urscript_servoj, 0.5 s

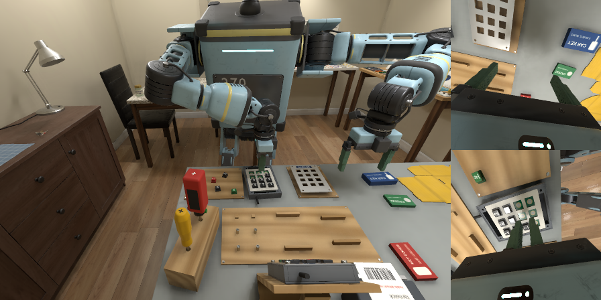R joints 102 -3 -110 105 79 -72 12, 293 75 61, 0 0 -100, -99 -15 0, 15. L joints 125 79 -124 128 82 -74 59, 344 371 127, 1 -1 -100, -17 99 -1, 110. Torso joints 475. Base. Camera 901 62 510, -83 -16 -53, -17 98 -3
servoj([1.7781, -0.0439, -1.9264, 1.8359, 1.3772, -1.2576, 0.2076]) # right
rq_move(220) # right
servoj([2.1785, 1.3798, -2.1686, 2.2301, 1.4277, -1.2909, 1.0223]) # left
rq_move(0) # left
set_torso([0.475])
set_base([0.000, 0.000, 0.0000])

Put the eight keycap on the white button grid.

servoj([1.8111, 0.2888, -1.9940, 2.1373, 1.2742, -1.2261, 0.5197]) # right
rq_move(190) # right
servoj([2.1771, 1.3784, -2.1697, 2.2292, 1.4272, -1.2898, 1.0227]) # left
